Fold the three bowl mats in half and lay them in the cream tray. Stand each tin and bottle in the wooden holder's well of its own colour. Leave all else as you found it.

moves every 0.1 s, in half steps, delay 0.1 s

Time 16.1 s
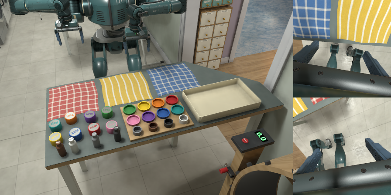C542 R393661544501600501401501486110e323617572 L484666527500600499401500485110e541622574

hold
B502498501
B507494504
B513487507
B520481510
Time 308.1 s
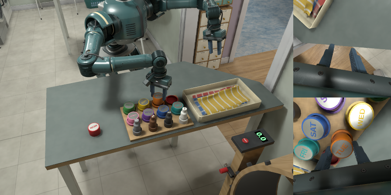C542 R509692462500600500412500547050e434640460 L590671528518597482431525567039e585633611

R500504500
R500504500
R500506500
R500506500
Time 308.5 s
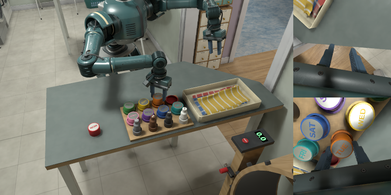C542 R509693462500600500412500547050e434641460 L590671528518597482431525567039e585633611

R500506500
R500508500
R500508500
R500506500
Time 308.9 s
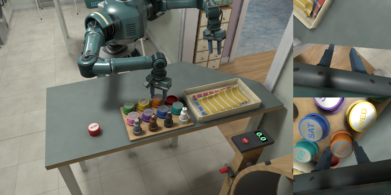C542 R509695462500600500412500547050e434642460 L590671528518597482431525567039e585633611

R500506500
R500508500
R500508500
R500506500
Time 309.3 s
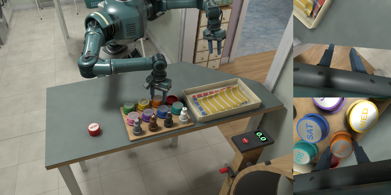C542 R509696462500600500412500547050e434642460 L590671528518597482431525567039e585633611

R500508500
R500500500
hold
hold
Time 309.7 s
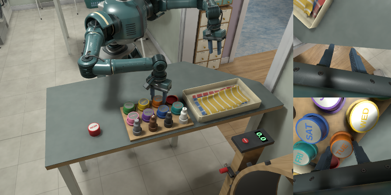C542 R509697462500600500412500547050e434642460 L590671528518597482431525567039e585633611

hold
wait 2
R500500500500500500510
R500500500500500500508
hold
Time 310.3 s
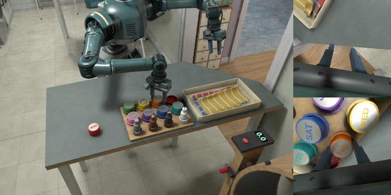C542 R509697462500600500412500547058e434642460 L590671528518597482431525567039e585633611

hold
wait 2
R500488500
R499474499
R496460499
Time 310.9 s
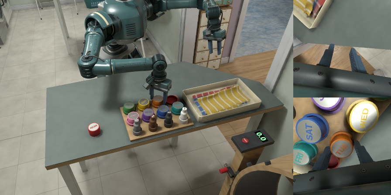C542 R509695462500600500412500547058e434641460 L590671528518597482431525567039e585633611

R489454495
R471458484
R453470474500500500503
R444482469
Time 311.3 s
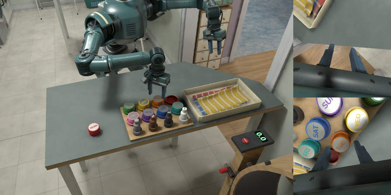C542 R505686460500600500412500547058e428638460 L590671528518597482431525567039e585633611

R441492466
R438498466
R434498465500500503500
R431498462
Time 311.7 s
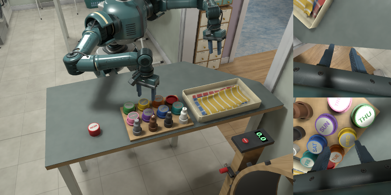C542 R491684452501600500412501547061e416638461 L590671528518597482431525567039e585633611

R431498462
R433498463500500500503
R434500462
R434500462
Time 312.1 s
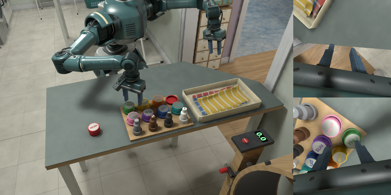C542 R476683444500600500412500547064e403639465 L590671528518597482431525567039e585633611

R435500463
R437502465
R437504465
R437504465
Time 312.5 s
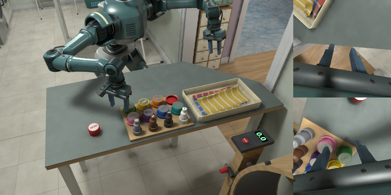C542 R462684435500600500412500547064e394639470 L590671528518597482431525567039e585633611

R437504465
R436506466
R436506466
R441506469
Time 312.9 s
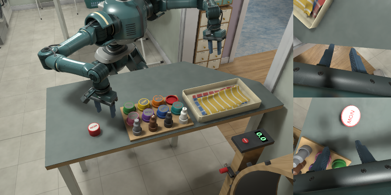C542 R447685428500600500412500547064e387639474 L590671528518597482431525567039e585633611

R451506473
R464506480
R476504485
R487502493
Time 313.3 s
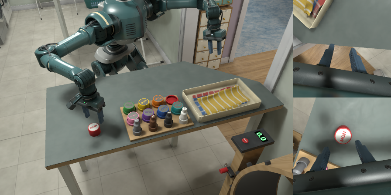C542 R438686422500600500412501547064e385638475 L590671528518597482431525567039e585633611

hold
R500500500
hold
hold
R500504500501500501500
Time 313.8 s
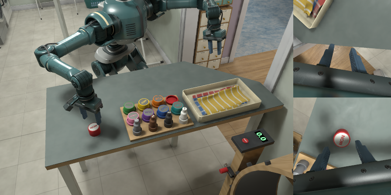C542 R437686421500600499412500547064e385638476 L590671528518597482431525567039e585633611

R501510499
R503516500
R501520501
R500524500
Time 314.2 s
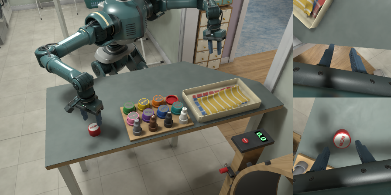C542 R437689421499600500412499547064e385639475 L590671528518597482431525567039e585633611

R500528500
R500530500
R500530500
R500526500
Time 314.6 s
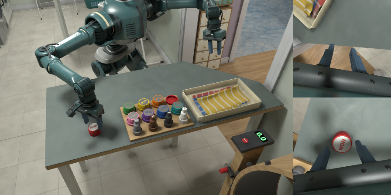C542 R437696421500600500412500547064e385639476 L590671528518597482431525567039e585633611

R500522500
R500516500
R500512500
hold
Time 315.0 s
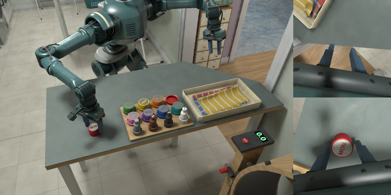C542 R437700421500600500412500547064e385639475 L590671528518597482431525567039e585633611

hold
hold
R500500500500498500494
hold
hold
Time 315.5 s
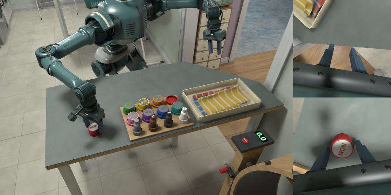C542 R437700421500600500411500546058e385639475 L590671528518597482431525567039e585633611

R500500500500502500494
hold
R500500500500500500494
hold
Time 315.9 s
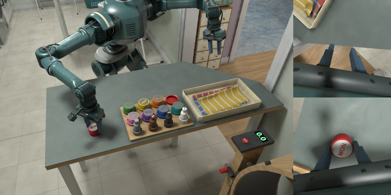C542 R437700421500600500412500547050e385639475 L590671528518597482431525567039e585633611

hold
hold
R500500500500500500494
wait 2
R500486500
R500472500
R500458500
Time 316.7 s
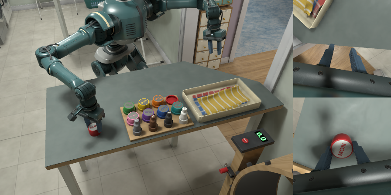C542 R437698421500600500412500547050e385639476 L590671528518597482431525567039e585633611

R503446503
R519438509
R536438518
R549458524
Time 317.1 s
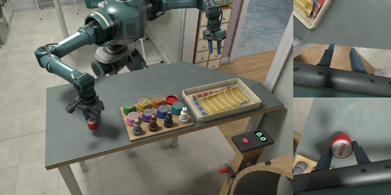C542 R440686423500600500412500547050e387639474 L590671528518597482431525567039e585633611

R556480528
R559492528
R562494531e526494484 Le499500501
R564496534e531494485
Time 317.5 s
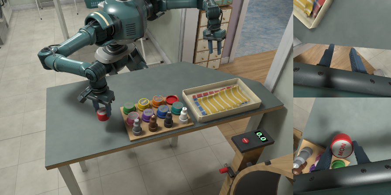C542 R452681429499600500412499547050e392638471 L590671528518597482431525567039e585633611

R567496534e535498481
R567498534e538500481
R569498535e543496481
R570498536
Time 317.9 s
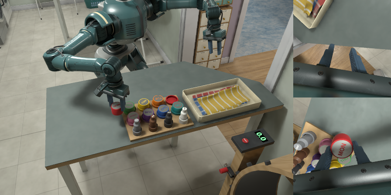C542 R467681437499600500412499547050e401638466 L590671528518597482431525567039e585633611

R573496536
R573498536
R574498538499500499500
R574498538
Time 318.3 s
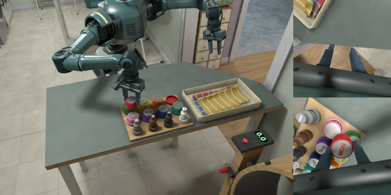C542 R483680445499600500412499547050e413638462 L590671528518597482431525567039e585633611

R574498538
R574500538
R573500536e566490494
R573498536
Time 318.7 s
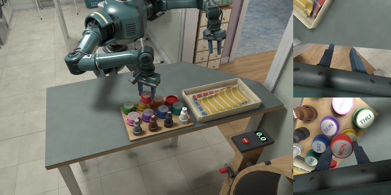C542 R500680454499600500412499547050e428637460 L590671528518597482431525567039e585633611

R573498536
R570500536
R569500535
R562504531
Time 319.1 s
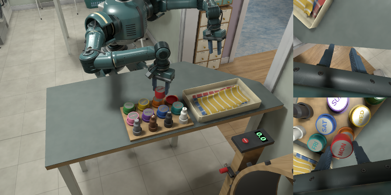C542 R516680462499600500412499547050e444636460 L590671528518597482431525567039e585633611

R552512527
R537512519
R526508514
R513504507
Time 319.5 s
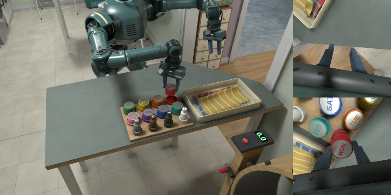C542 R526682467499600500412499547050e452637462 L590671528518597482431525567039e585633611

R504502501
hold
R500500500
hold
R500504500
R500508500
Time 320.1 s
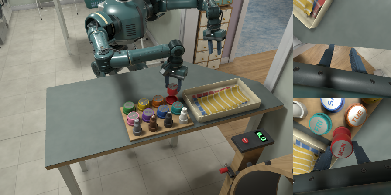C542 R527683468500600500412499547050e453637462 L590671528518597482431525567039e585633611

R499512499
R499516499
R499520499500500497500
R500522500
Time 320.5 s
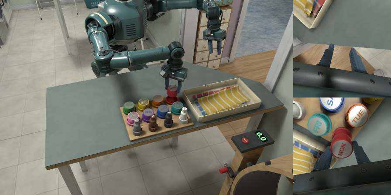C542 R527686468500600500412500547050e452639462 L590671528518597482431525567039e585633611

R500520500
R500518500
R500512500
R500508500
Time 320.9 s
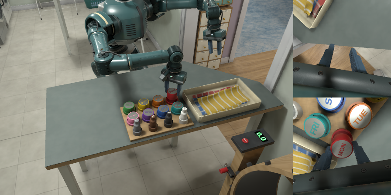C542 R527690467501600500412500547050e452640462 L590671528518597482431525567039e585633611

R500504500
hold
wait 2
R500502500
R499504499
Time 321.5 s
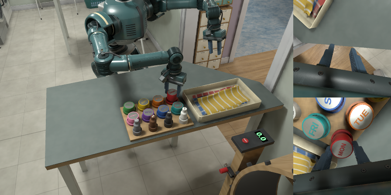C542 R527691467501600500412501547050e452641462 L590671528518597482431525567039e585633611

R499504499
R500504500
R500504500
R500504500
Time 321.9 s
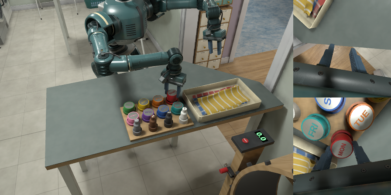C542 R527692467501600500412501547050e452641462 L590671528518597482431525567039e585633611

R500504500
R500506500
R500506500
R500506500
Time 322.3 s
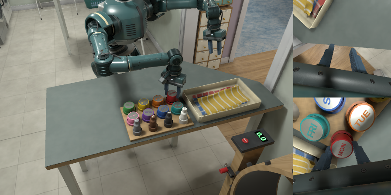C542 R527694467501600500412500547050e451642462 L590671528518597482431525567039e585633611

R500506500
R500506500
R500508500
R500508500
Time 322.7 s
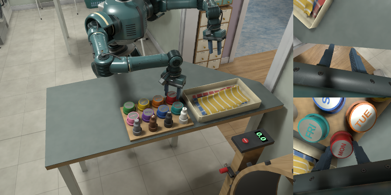C542 R527695467501600500412501547050e451643462 L590671528518597482431525567039e585633611

R500506500
R500506500
R500508500
R500508500
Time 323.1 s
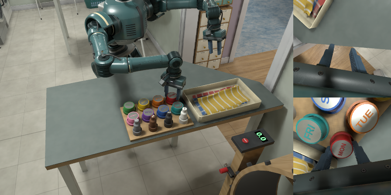C542 R527696467501600500412501547050e451643462 L590671528518597482431525567039e585633611

R500500500
hold
hold
hold
hold
